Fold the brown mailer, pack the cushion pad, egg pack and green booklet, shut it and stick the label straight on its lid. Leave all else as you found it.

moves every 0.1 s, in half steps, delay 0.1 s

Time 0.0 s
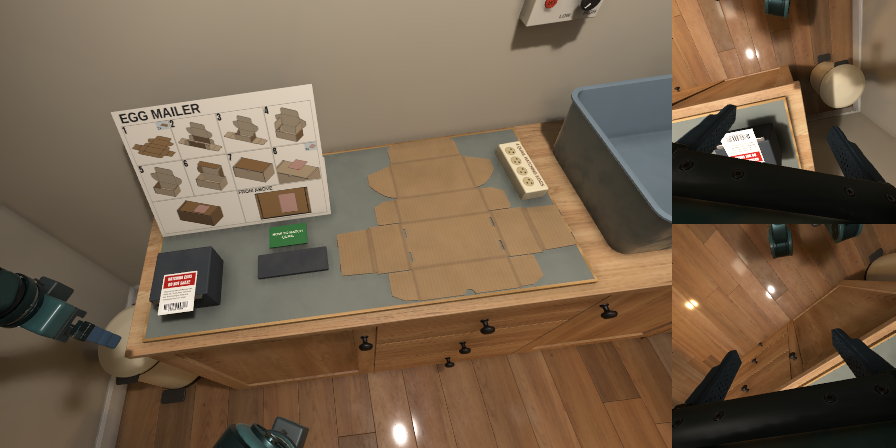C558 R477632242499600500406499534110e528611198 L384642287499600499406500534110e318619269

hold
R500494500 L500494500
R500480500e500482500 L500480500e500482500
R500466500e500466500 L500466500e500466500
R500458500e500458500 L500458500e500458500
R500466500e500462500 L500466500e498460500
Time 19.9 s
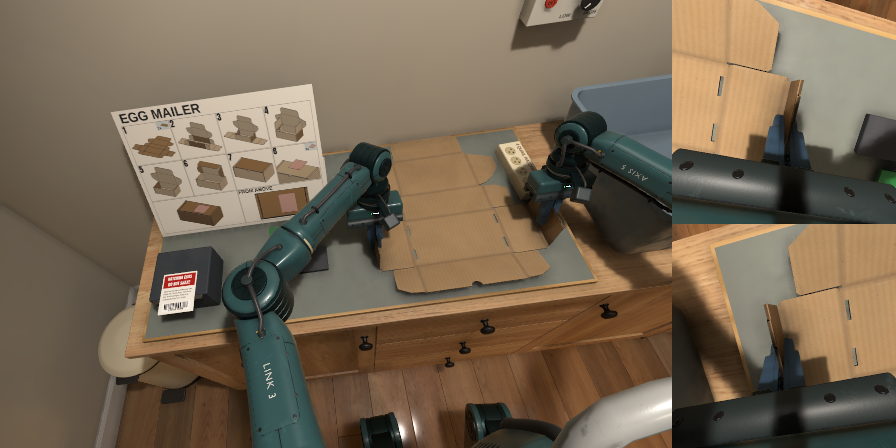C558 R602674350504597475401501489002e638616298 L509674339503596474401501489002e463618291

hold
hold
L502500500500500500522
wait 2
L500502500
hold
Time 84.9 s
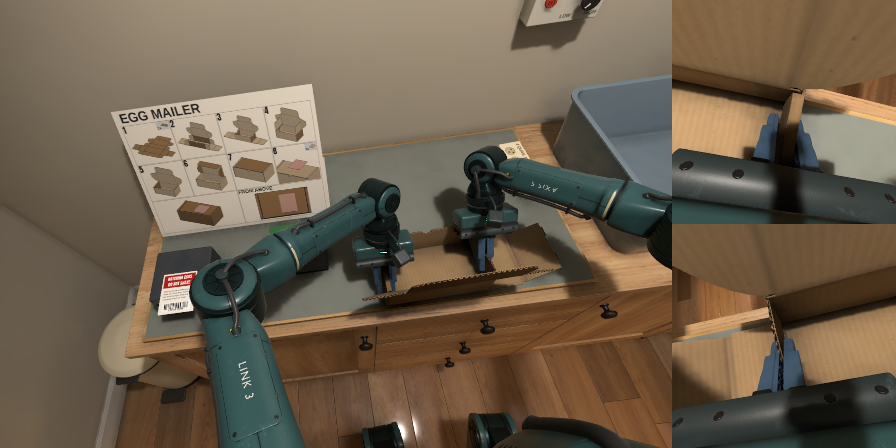C558 R564674324507580441401500488003e611611304 L512677313505589456401500489016e457608288

hold
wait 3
R499508496494502499527 L495518491486500500497
L497514491
R499502496 L497514491488500498497
R498490498
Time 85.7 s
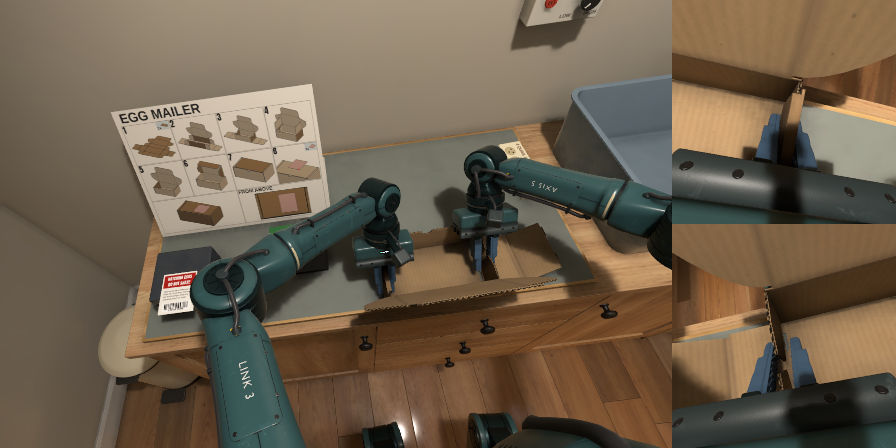C558 R564674324507580441401500489026e611611304 L512677313505589455401500489010e457608288

R498466512496500499500
R498440530
R507418537503502505500
R521410536509504509500e534444503
R550424534517508519500e584438490
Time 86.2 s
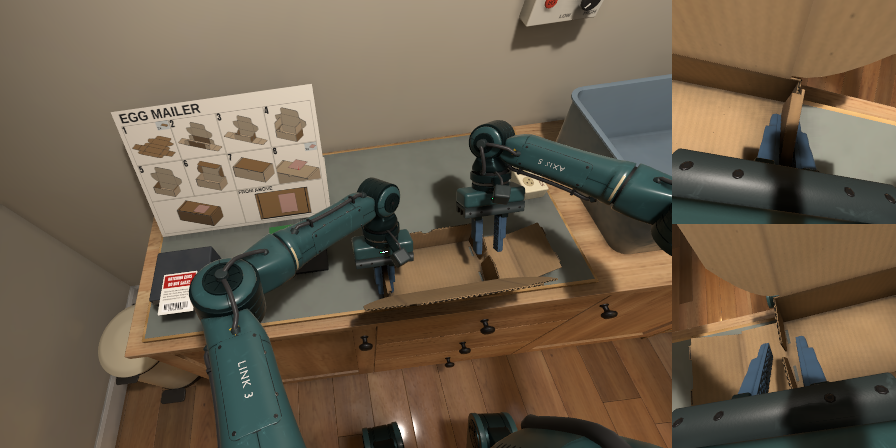C558 R565657330503581442400497490030e613602306 L512677313505589455401500489010e457608287

R572446533524512530500e621452474
R591472528529514537500
R596490522533516539500
R597506517535518540500
R594518508535520538500
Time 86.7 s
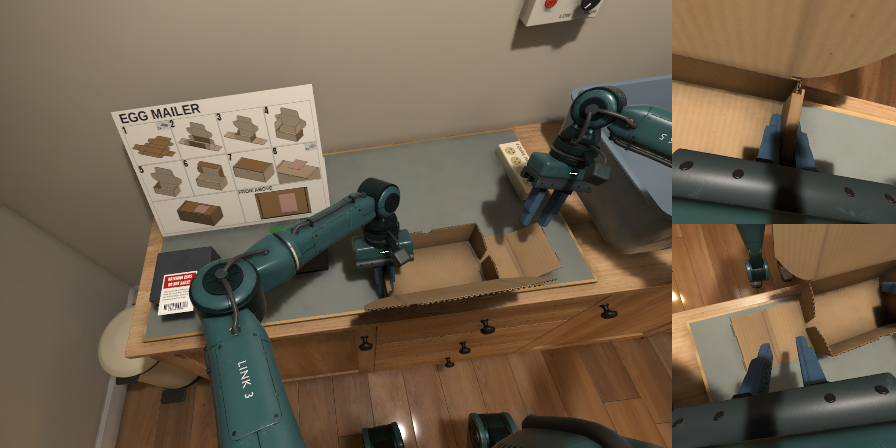C558 R588650336470590467405468498030e648597293 L512677313505589455401500489010e457608287

R580542494533522535500
R557562482530522531500
R521568481521514521500
R492556487514504512500
R485534494
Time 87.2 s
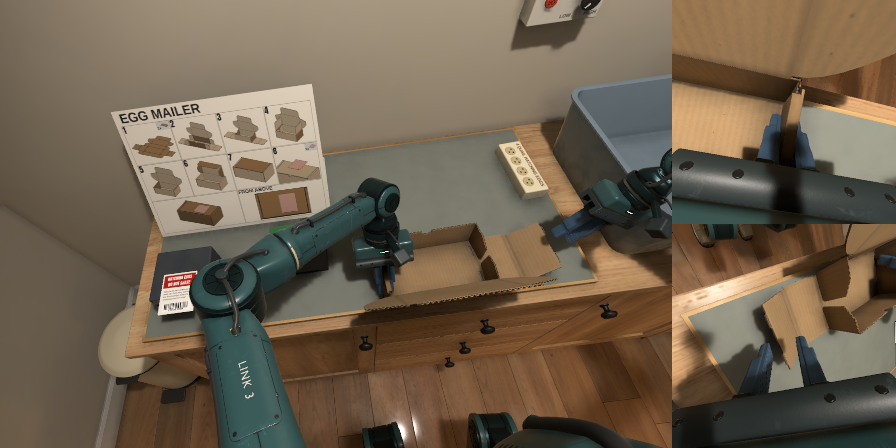C558 R599663333447584494415447500030e666604273 L512677313505589455401500489010e457608287

R494514499
R498504502500500500500
hold
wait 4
R501502504
hold
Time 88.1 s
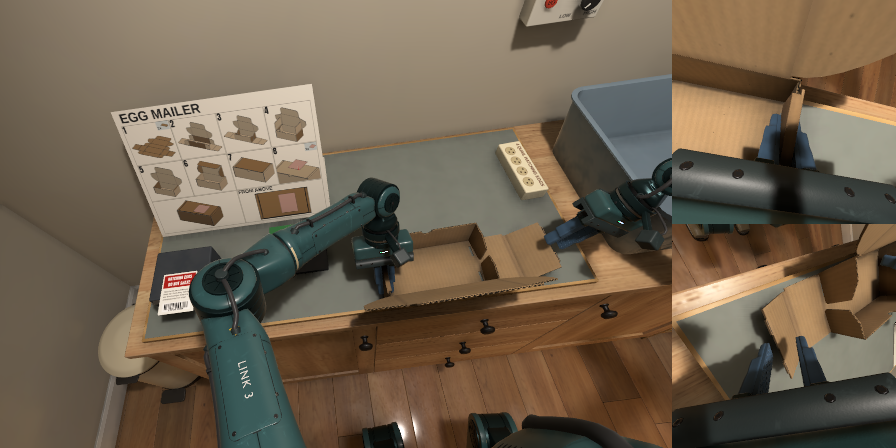C558 R598665333446584494416446499030e666604273 L512677313505589455401500489010e457608287

R500502502
hold
hold
R507500507500494500500
R514500512502490500500
R513504510
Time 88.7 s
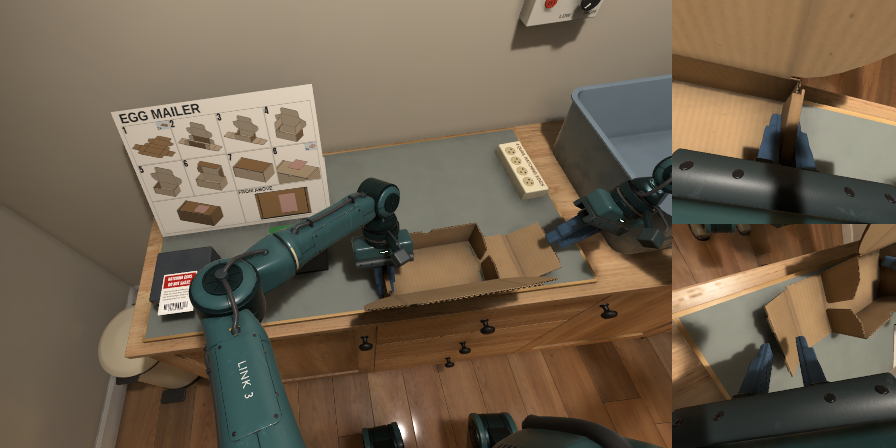C558 R600665334446584493416446496030e666605273 L512677313505589455401500489010e457608287

R507512505
R486524500500498500500
R466534497502496500500
R458530496
R464518497
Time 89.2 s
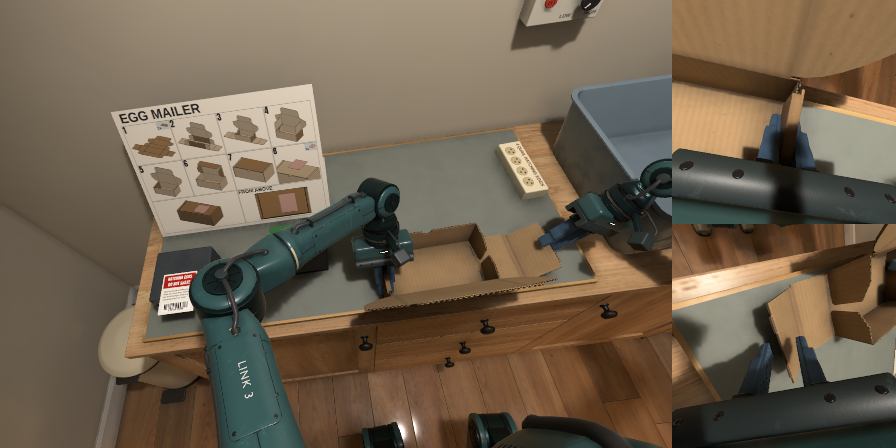C558 R596670334446584493416446493030e665607275 L512677313505589455401500489010e457608287

R480508499
hold
hold
R494498501502496500495
R490496500506492501500
R492494501
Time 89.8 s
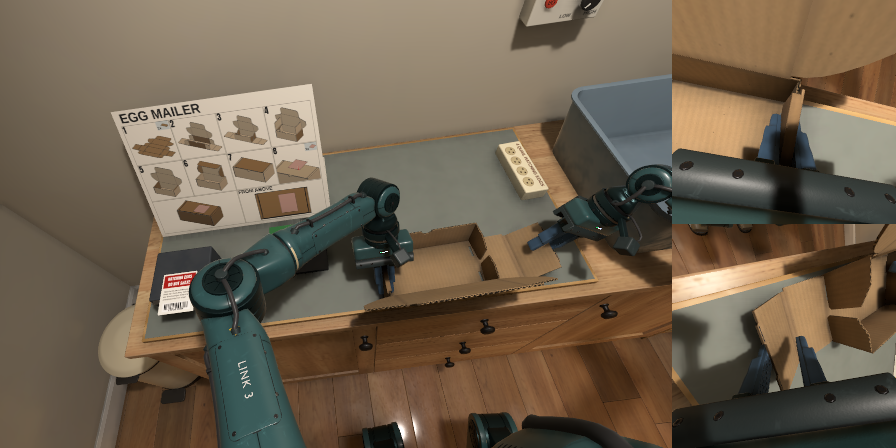C558 R592671333446584493416446491025e663608277 L512677313505589455401500489010e457608287

R496494501502498498495
R494490499501498492500
R490484499501498482495
R480470497504500462500
R470460496506500444495
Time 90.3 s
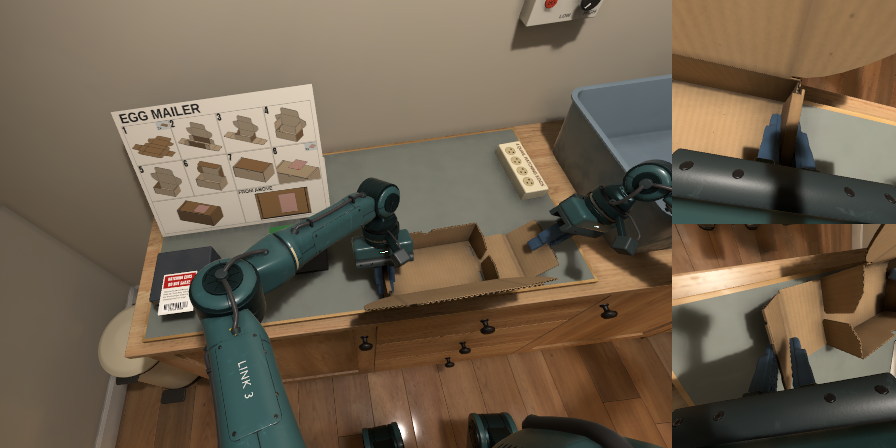C558 R590668333454589494412454487015e661605280 L512677313505589455401500489010e457608287

R462452496509500439500
R456448497509500439497
R448452496509500439500e399446580
R438458495507500438497
R430468494507500440500
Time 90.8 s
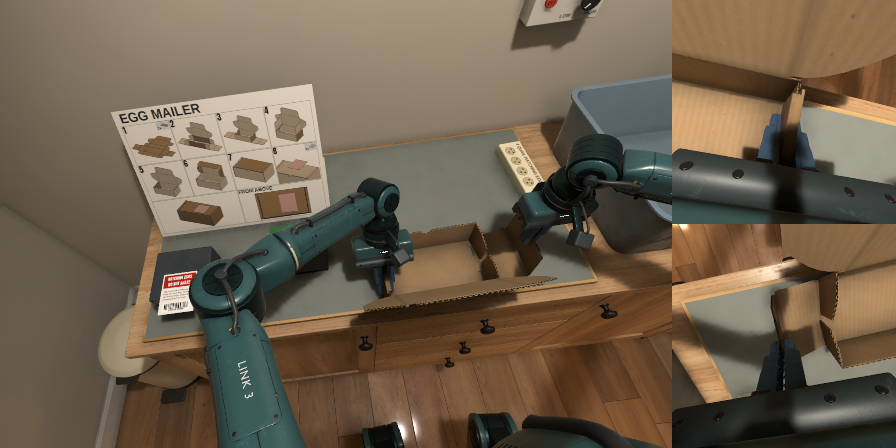C558 R579655331508600502401508486003e638592298 L512677313506589455401500489010e457608287

R422480492506498444500
R425494491505498452500e349468534
R434504494504498462500e364466516
R456510495501498480504e419480504
hold
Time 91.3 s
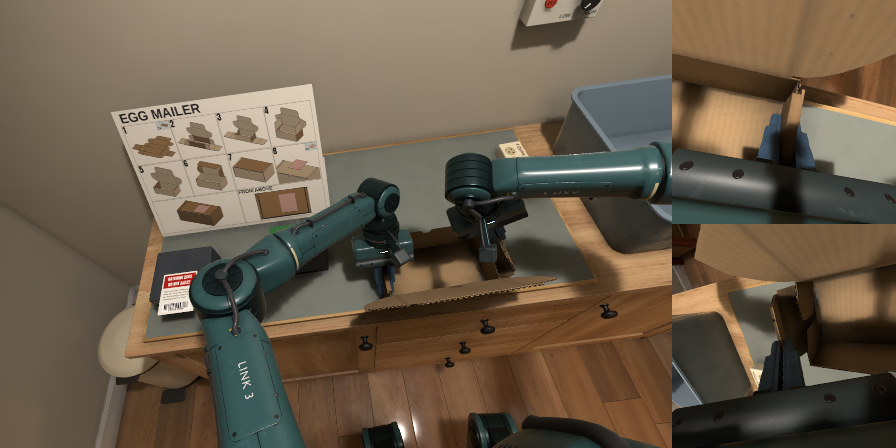C558 R562649329553584508416554489002e603583306 L512677313506589455401500489010e457608288

hold
hold
hold
hold
R496514501499498508540
R496514501499498508540
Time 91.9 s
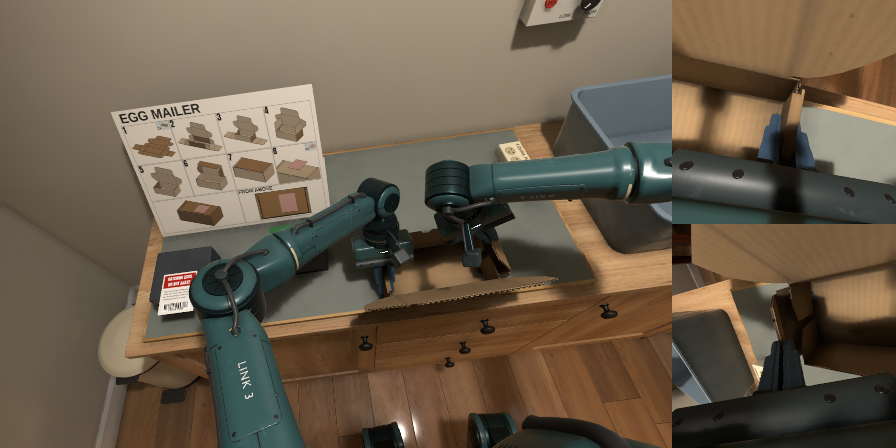C558 R561649329554584508417555489002e602583306 L512677313506589455401500489010e457608287

R498510502497498506539
hold
R500502502500500502500
hold
hold
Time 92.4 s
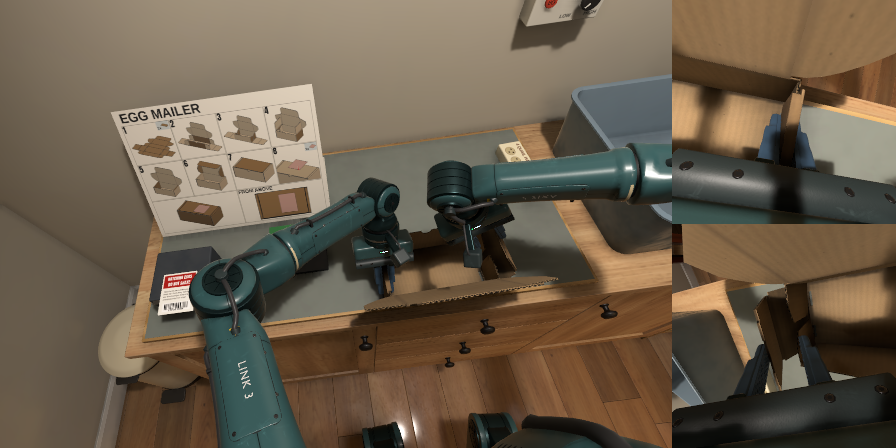C558 R561650329551585508415552488044e603584306 L512677313506589455401500489010e457608287

hold
R510496501499500510500e523484497
R528488504496500526500e568466490
R547478507494500542500e614470481
R559468509492500551500e647484465
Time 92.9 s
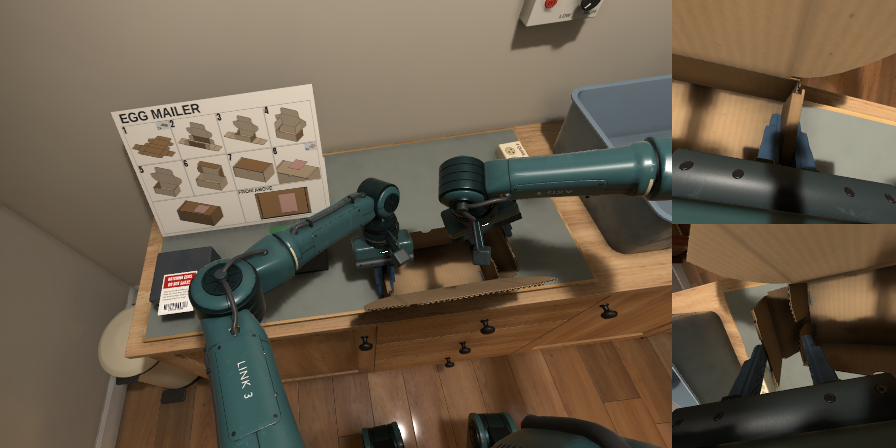C558 R565648329541591507410541487044e616579304 L512677313506589455401500489010e457608287

R569466510491500557500e661514449
R581474512491500561500
R591492514489500561500
R595504516491502561500
R585524515487500561500
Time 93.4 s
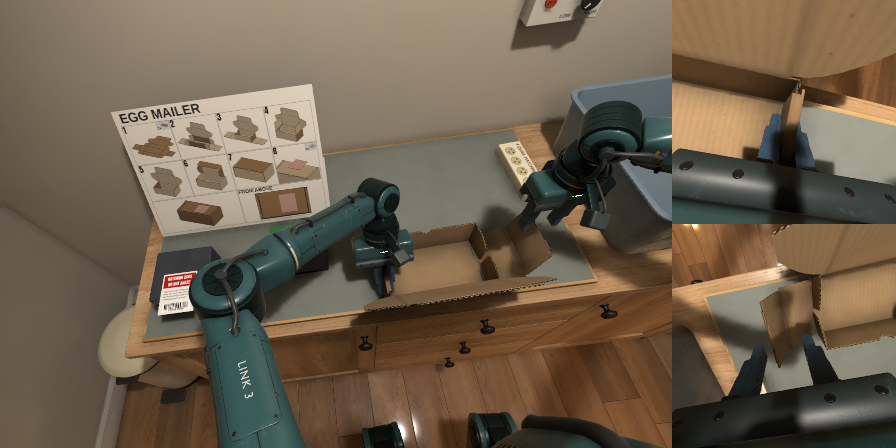C558 R585642332489599499402489485044e656587286 L512677313506589455401500489010e457608287

R573546513481496558500
R549566509480496552500
R521576507487498547500
R488574498490496537500
R459564488486492524500
